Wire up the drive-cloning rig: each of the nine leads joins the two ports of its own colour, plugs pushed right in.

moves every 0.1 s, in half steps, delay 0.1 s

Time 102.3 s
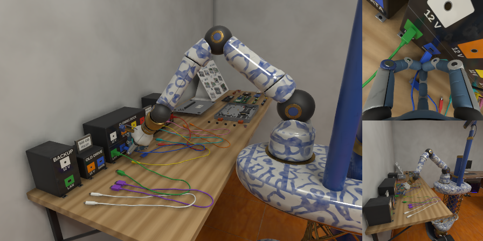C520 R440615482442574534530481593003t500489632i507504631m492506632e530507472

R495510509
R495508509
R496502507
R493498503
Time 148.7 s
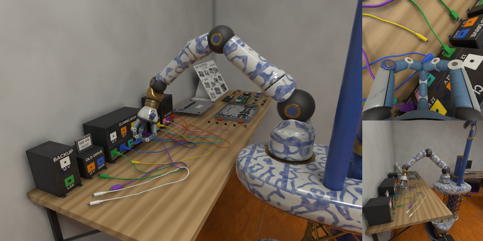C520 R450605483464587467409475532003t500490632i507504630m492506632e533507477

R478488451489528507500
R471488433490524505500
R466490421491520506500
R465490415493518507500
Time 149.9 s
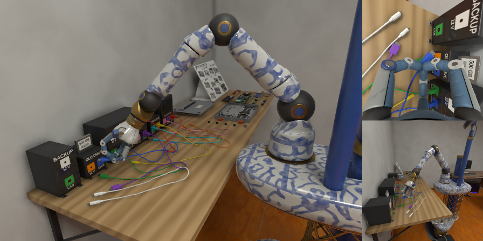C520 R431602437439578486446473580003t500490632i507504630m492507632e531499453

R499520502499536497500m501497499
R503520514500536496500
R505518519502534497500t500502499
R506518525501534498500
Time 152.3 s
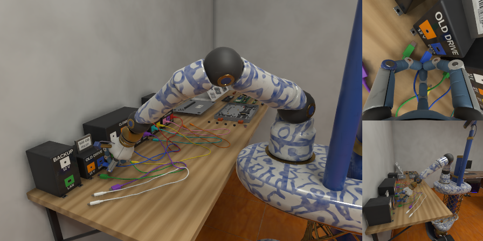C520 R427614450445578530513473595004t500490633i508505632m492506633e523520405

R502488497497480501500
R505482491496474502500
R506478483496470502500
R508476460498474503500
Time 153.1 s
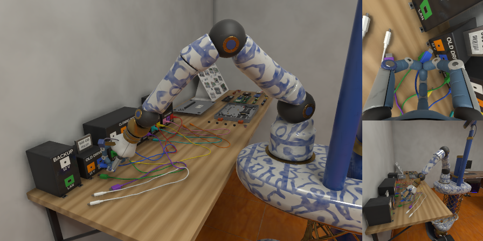C520 R430609437438577516494475597004t500490633i508505632m492506633e527505421

R513510536499532502500e514564385
R514510558500532500500e509564409
R508512559502532501500e503566429
R493518550502522501500e493562454
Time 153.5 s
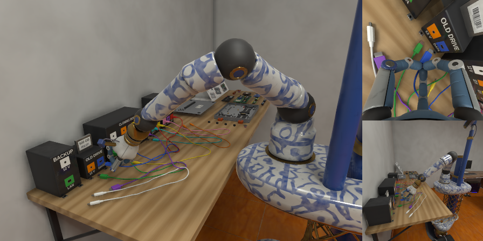C520 R433610445443577530517475595004t500490633i508505632m492506633e528516401

R478522540502512501500
R476522528
R482516517
R492508509
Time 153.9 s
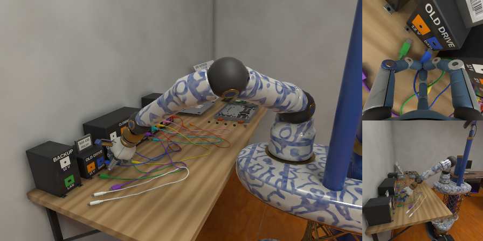C520 R429614452446576535525474593004t500490633i508505632m492506633e524525398

hold
hold
hold
hold
R495506504496508502500
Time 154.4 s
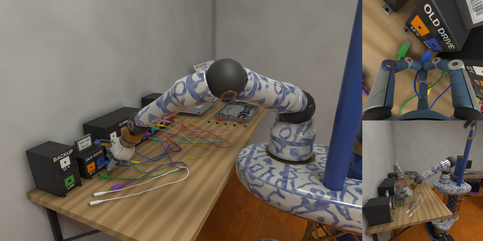C520 R428614453445576535525474593004t500490633i508505632m492506633e523526398

R493508503495514504500
R495508501496512502500
R496506502497508501500
R497504505499506502500
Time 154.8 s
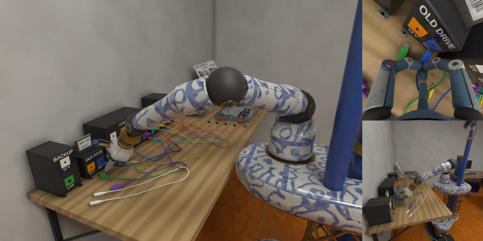C520 R427615452447576538533478592004t500490633i508505632m492506633e523531396

hold
hold
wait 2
R496498502
R493494500
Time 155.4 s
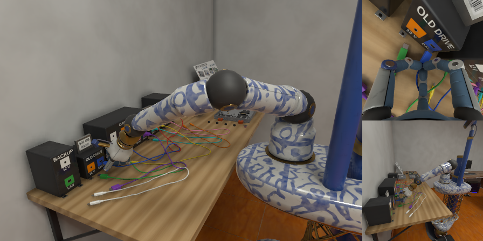C520 R427615453447576538535478591004t500490633i508505632m492506633e523532395

R493498503
R493506507
R494510510
R496512510
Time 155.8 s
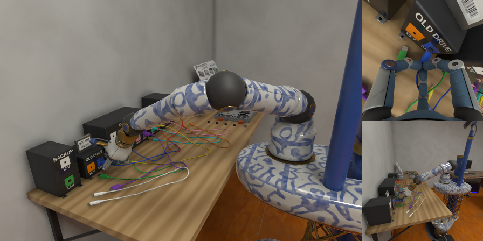C520 R425614453447576538535478591004t500490633i508505632m492506633e522533395

R498510511
R496510510
R496504507
R495498504
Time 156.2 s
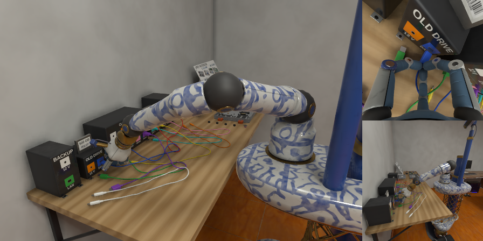C520 R425616454447576538534478591004t500490633i508505632m492507633e521534396

R493494503
R492494502
hold
hold
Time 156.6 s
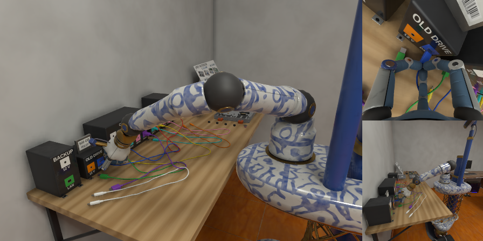C520 R424614454447576538534478591004t500490633i509505632m492506633e521534396

R496502507
hold
hold
hold
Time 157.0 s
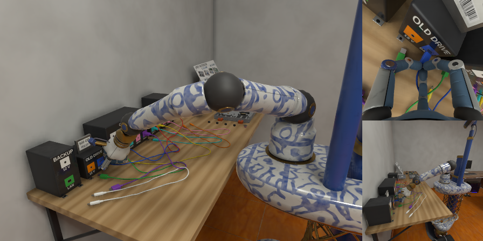C520 R424614454447576538534478591004t500490633i509505632m492506633e521534396

R491504506508488502500
R488504509515474507500
R489506514516470508500
R491510518517474506500t500502500i499499500m502498499
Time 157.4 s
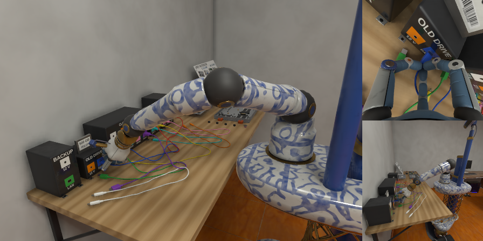C520 R423614453442573537526473593004t500490632i509505632m492506633e521530399

R490508520516480505500t500503499i497498498m503497498
R484500518511484505500t500505498i496497497m505497497e490462581
R481498516505490503500i495497497e495486544
R482502515m506497497e496504502
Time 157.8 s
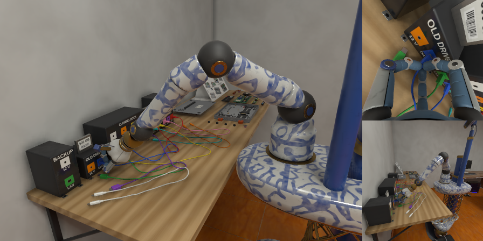C520 R422614454434566535512463592003t500489632i507504631m491505632e519516419

Re497510486
Re498510485
Re499512483
R484504514501500503500e498512480
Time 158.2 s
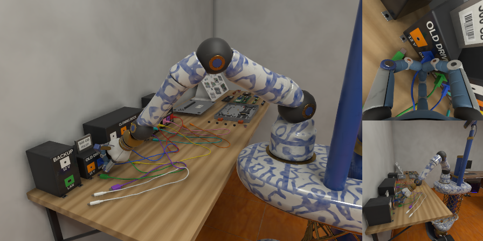C520 R422614454433566534510463592002t500490631i506504630m491505631e519515422

hold
hold
hold
R494504510t500504499i499499499m505497498
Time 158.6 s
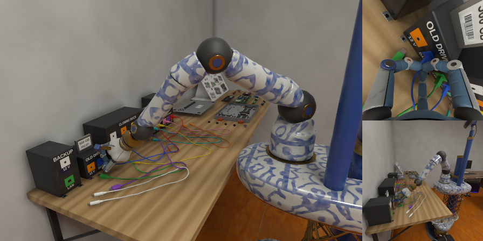C520 R422614454433566534510463592002t500490631i506504630m491505631e519515422

R500504507t500499500i503501500m501500499
R501504505t500494501i508504502m496503501
R501502505t500493501i509505503m494504501
R504500505499500497500t500493501i507504502m493504501
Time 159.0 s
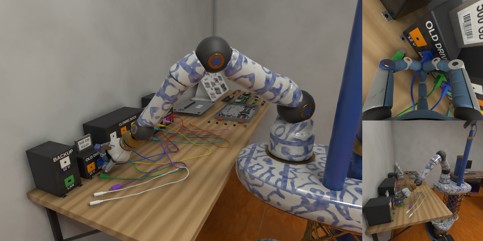C520 R422614454432565534511462592008t500487632i510505631m489506632e519514423

R509496501496500495500m496502501
R517492499495500490500t500499500
R523486497492500486500
R519474488493500489500e535538374
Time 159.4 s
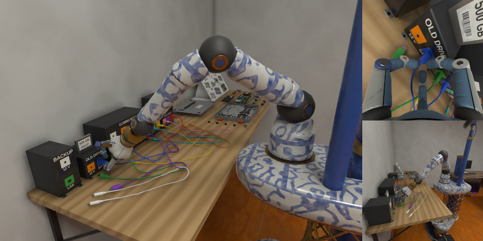C520 R424612454437570533508464593019t500482633i515508632m484509633e521514418

R523474489495500492500e533528403
R534482490e535500442
R541484494499502497500t500501500i499500500m501499499e537478466
R545476511499500495500m501500500e534466486
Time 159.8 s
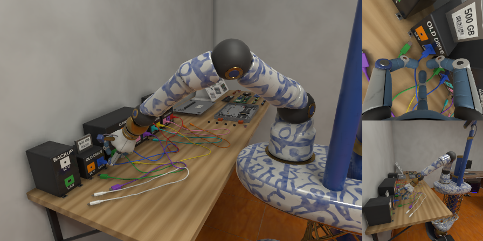C520 R430605450440574530507467594019t500482633i515508632m484509633e527516403

R547470534497498493500e534460502
R551468559496498491500e528456519
R554470577496496488500e523456531
R556480588495494485500i501500500
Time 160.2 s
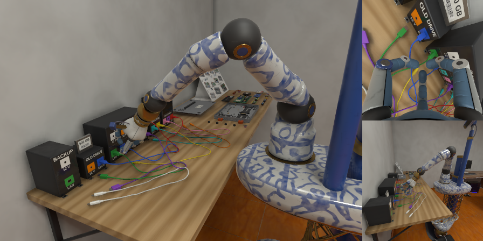C520 R441597458443577528504469595018t500483633i514508632m485509633e533505408

R559490592495496485500
R560496593494496487500
R560500593494494487500
R560500593495494485500e505488538
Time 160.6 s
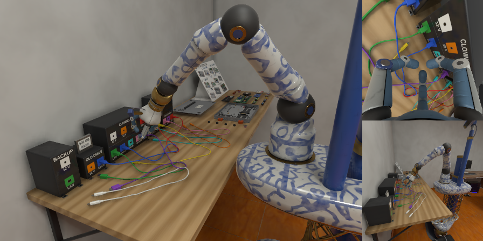C520 R454594477450584522497472596018t500483633i515508632m485509633e536496422

R560500593495496485500e502494532
R559500592494496487500e500494535
R559502592494494487500e498496538
R557510591496494488500e496500542
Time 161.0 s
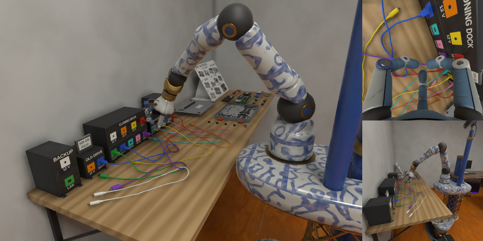C520 R468594497458589517490477597018t500483633i515508632m485509633e535494433

R555518590495496490500e492506544
R544528585496496491500
R526538577497496493500
R503542565
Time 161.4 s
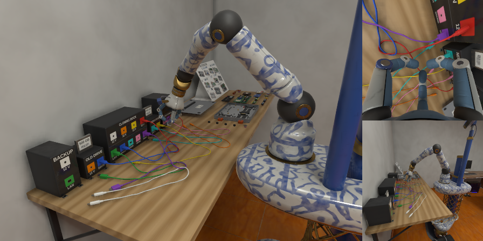C520 R479598515464592512485481597018t500483633i515508632m485509633e532497447

R481542554
R473538544
R473534537
R479528527
